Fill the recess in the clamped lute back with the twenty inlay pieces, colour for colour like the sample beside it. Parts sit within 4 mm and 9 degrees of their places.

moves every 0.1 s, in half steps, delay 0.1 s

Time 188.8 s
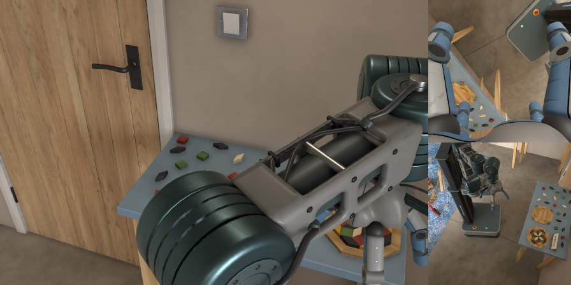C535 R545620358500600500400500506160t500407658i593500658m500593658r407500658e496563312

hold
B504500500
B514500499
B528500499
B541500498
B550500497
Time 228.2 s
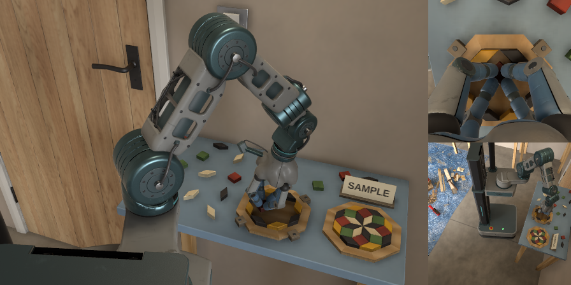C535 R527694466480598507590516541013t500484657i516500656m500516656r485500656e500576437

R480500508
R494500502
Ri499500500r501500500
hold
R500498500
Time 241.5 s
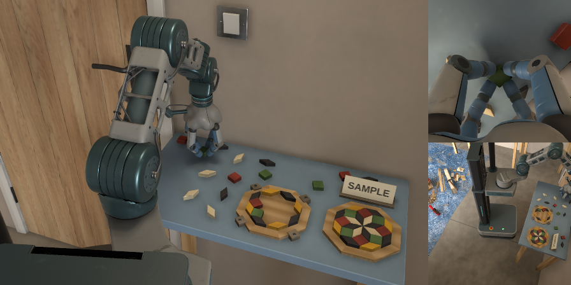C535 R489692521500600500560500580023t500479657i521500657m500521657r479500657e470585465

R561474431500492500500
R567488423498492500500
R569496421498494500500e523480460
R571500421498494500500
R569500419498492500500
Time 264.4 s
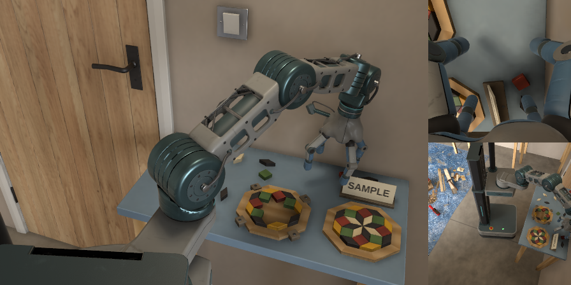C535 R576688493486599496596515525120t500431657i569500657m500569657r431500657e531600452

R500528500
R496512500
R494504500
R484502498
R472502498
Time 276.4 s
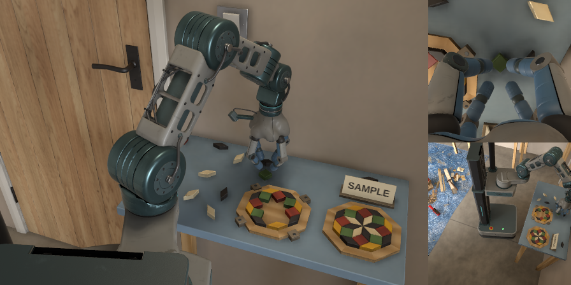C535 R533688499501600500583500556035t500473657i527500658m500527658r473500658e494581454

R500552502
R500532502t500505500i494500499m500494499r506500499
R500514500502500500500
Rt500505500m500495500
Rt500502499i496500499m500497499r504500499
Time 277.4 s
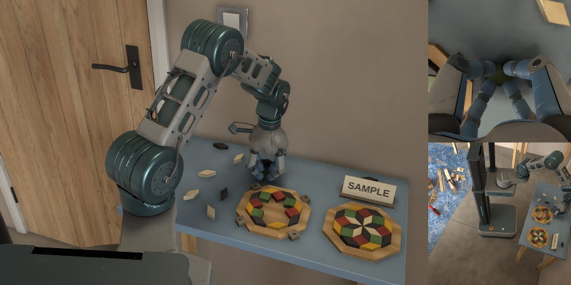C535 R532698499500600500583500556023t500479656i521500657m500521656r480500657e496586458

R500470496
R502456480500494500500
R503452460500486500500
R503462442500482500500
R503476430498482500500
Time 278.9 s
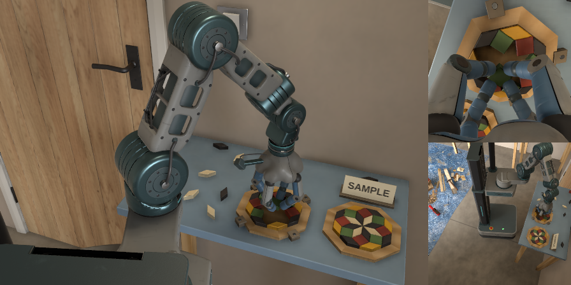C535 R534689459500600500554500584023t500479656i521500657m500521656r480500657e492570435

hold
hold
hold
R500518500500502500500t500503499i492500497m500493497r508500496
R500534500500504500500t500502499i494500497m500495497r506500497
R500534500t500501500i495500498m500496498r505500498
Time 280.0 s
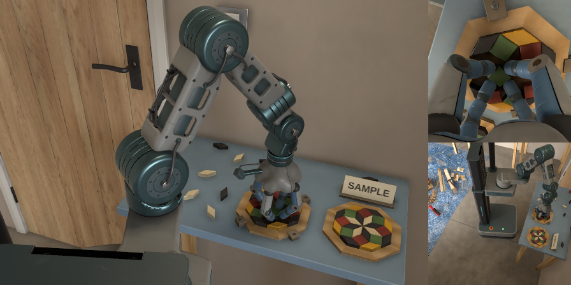C535 R534696459500600500555500583026t500478657i523500657m500522657r478500657e497573438

hold
Rt500499500i502500500m500502500r498500500
Rt500499500r497500500
R500496500t500504500i496500500m500497500r504500500
R500486500496500500500r504500500
R498476502490500498500r504500500
R498480504482498496500t500504500i495500500m500496500r504500500
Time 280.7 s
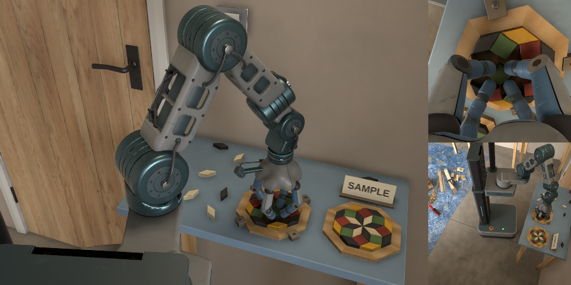C535 R534694459500600498555502583024t500479657i521500657m500522657r479500657e496573438

R500490506478498494500t500504500r504500500
R500500506476498494500i496500500m500496500
R498504506478498496500t500501500i498500499m500498500r502500499
R498508504t500501500i497500499m500498500r503500499
R502510500496498498500r501500500
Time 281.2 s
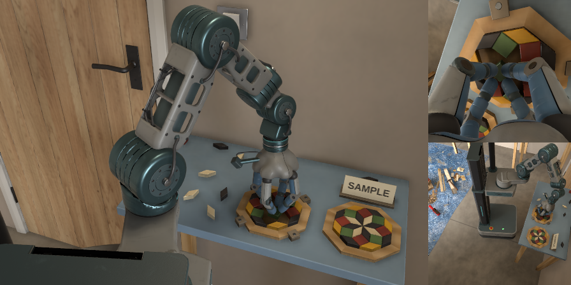C535 R534693460504598480554515583015t500483657i516500657m500517657r483500657e493575445

R506506488500490500500m500499499r502500499
R510502482500482500500t500499501i502500501m500501501r498500501
R516502476500478500500t500501500i499500500m500498500r501500500
R518502476500478500500r501500500
R516500476500484500500t500501500i502500502m500500501r500500501
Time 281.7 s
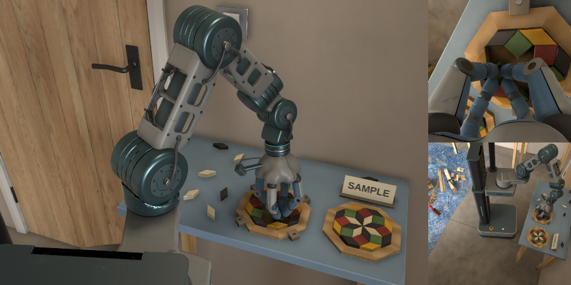C535 R537694456507598480542515589013t500484657i514500656m500516657r484500657e494575445

R514500478500492498500t500499500i503500502r499500501
R508502486498496500500
Ri503500501
Ri503500501
hold
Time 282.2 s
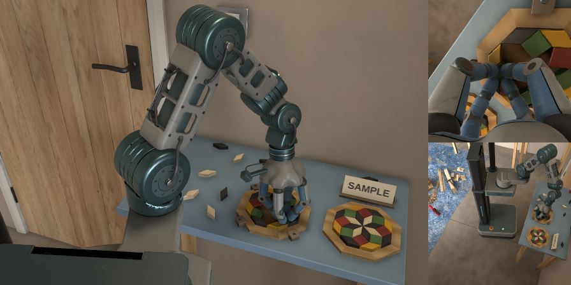C535 R539694453508598480536516592015t500483657i516500657m500517658r484500657e495574443

hold
R500488502m500500499
R496474506t500494500i509500501m500506499r493500500
R482462520502500500500t500482500i519500500m500518499r482500500
R468458534502500502500t500476500i528500500m500529500r471500500
R449468555t500471501i534500500m500535501r465500500
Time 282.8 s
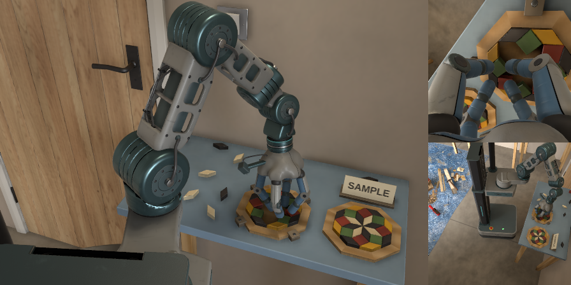C535 R537688456508598481537515592037t500471657i529500658m500527657r473500658e492572441

R437484569500502504500t500464500i536500499m500537500r463500499
R429494575502502504500i525500499r474500499e458508527
R429500575502502504500
R427500575502500504500
R429502575502500504500
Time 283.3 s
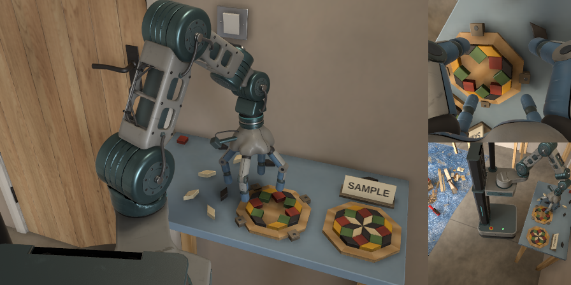C535 R519684474505598482537515592118t500431658i568500658m500568657r432500657e480572446

R429500575502500504500
R429500575502500506500
R431500575
R431500575502502504500
R429500575504502504500
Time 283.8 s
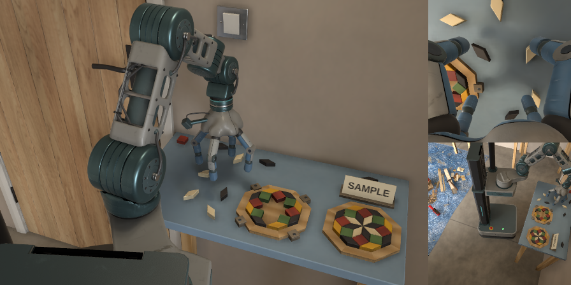C535 R500684495502598482537516591119t500431658i569500657m500569657r431500657e473576455

R431500575504500504500
R431500575502500504500
R429500575502500506500
R429502575
R431500573504502504500
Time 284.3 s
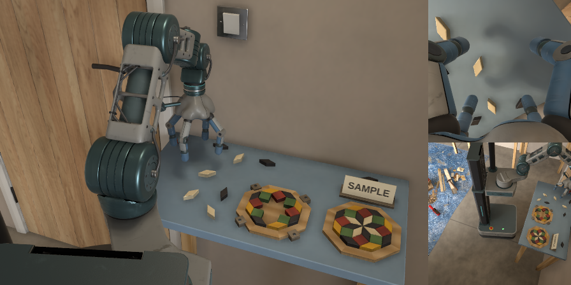C535 R481684515498599484538516591119t500431657i569500657m500569657r431500657e466583464

R439500567504502504500
R449500555502500504500
R464502538502500506500
R478500526
R492500512
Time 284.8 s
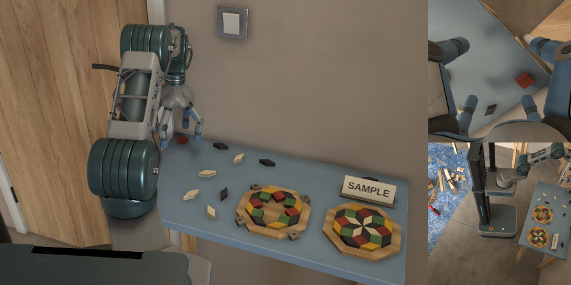C535 R467684530495599485538516591119t500431657i569500657m500569657r431500657e462592473

R498500504502500502500
hold
hold
R500526500
R500550500
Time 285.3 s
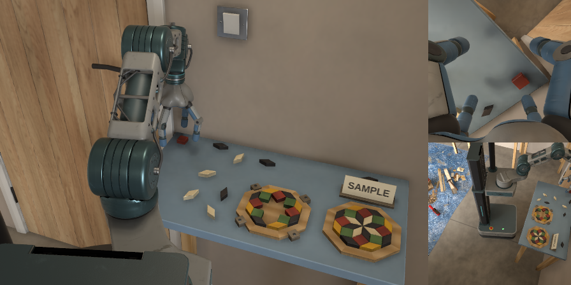C535 R466685531494599486538515591119t500431657i569500657m500569657r431500657e462593474

R500548500
R500528500502500500500
R498512498
R498504494
R496502488
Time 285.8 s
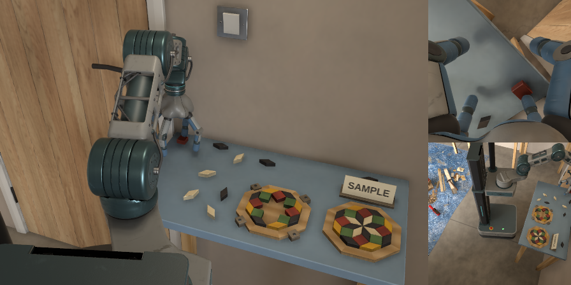C535 R466693531494599487538514591120t500431657i569500657m500570657r431500657e462596476

R494502480
R490502476
R490502478m500498501
R490502478
R494502480m500497501
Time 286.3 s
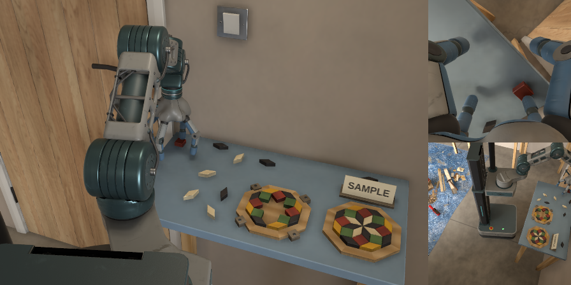C535 R464693526494599488538514591122t500431657i569500657m500572657r431500657e460592473

R496502486m500496501
Rm500495501
R500502498
hold
R500500498m500497500
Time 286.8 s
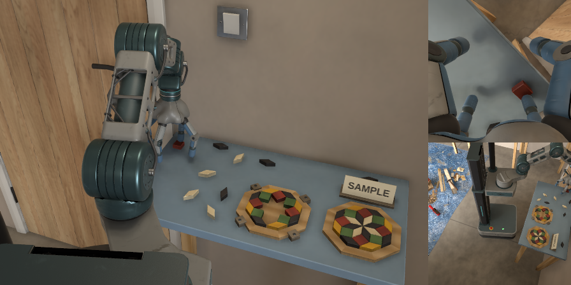C535 R463693524494599488538514592120t500431657i569500657m500570658r431500657e459590471

R500484498
R500462498
R498442492502500500500m500501500e488474472
R494434482506500498500t500506500i494500500m500494500r507500500e479460456
R483428460506502496500t500512500i488500500m500488500r513500500
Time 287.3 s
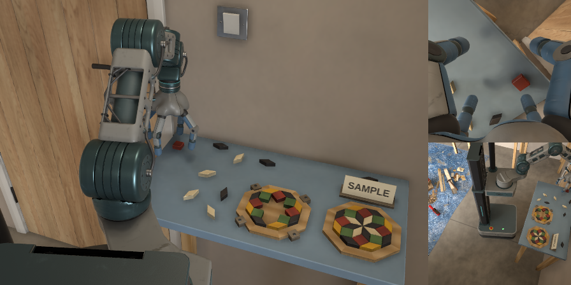C535 R463684522494599488538513592117t500431657i569500657m500567658r431500657e458587468

R479428446506502496500t500512500i488500500r513500500
R483442452506500496500t500512500i488500500m500488500r512500500
R492462476506500496500t500512500i488500500m500488500r512500500
R512492528506500498500t500512500i488500500m500488500r512500500
R529518572506500498500t500512500i488500500m500488500r512500500
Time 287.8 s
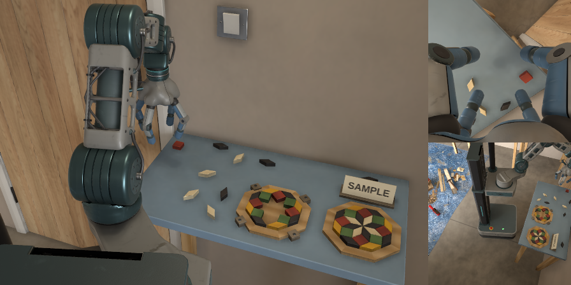C535 R459670514498600496539505592080t500451658i551500658m500550658r450500657e452574452

R535540588506500498500t500512500i488500500m500487500r512500500
R533550584506500496500t500512500i488500500m500487500r512500500
R527554568t500512500i488500500m500487500r512500500
R519554550t500506500i488500500m500494500r511500500
R510544530t500505500i495500500m500494500r505500500
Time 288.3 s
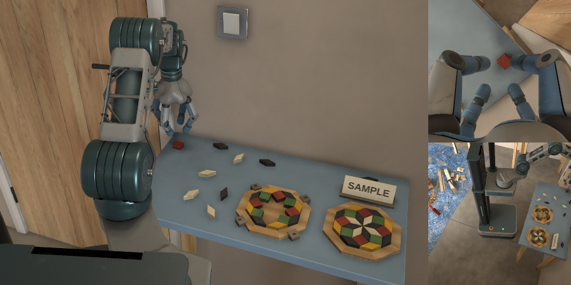C535 R468681534500600499539501592042t500470658i533500658m500531658r468500657e458586468

R502532514504500500500t500501500m500498500r501500500
R500516504t500503499i498500499m500495499r502500499
R500506500t500501500i498500500m500499500r502500500
R500500500i498500500
hold
hold
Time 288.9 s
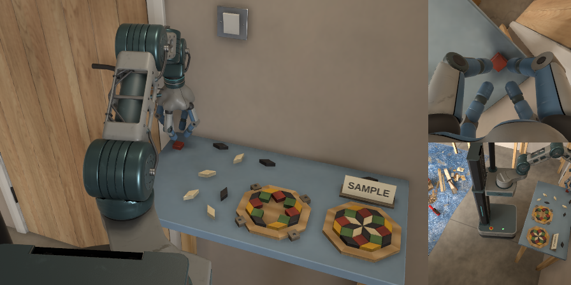C535 R468687537500600500539500592035t500473658i528500657m500527658r473500657e460591472

R502500500
R502516498
R500546494
R498556494
R498544498
R500524500t500505500i495500500m500494500r505500500
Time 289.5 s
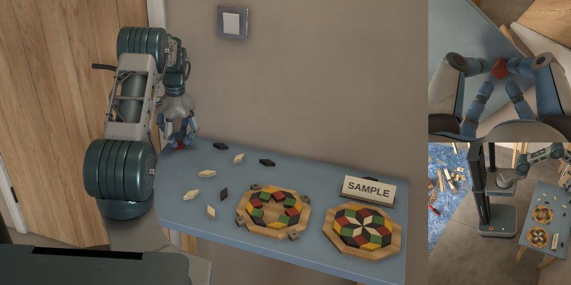C535 R468695536500600500539500592035t500473658i527500657m500527658r473500657e460594474

hold
R500502500t500505500i495500500r505500500
Rt500503499i496500499m500495498r504500499
Rt500506498i492500497m500491496r508500497
Rt500506497i491500496m500490495r508500496
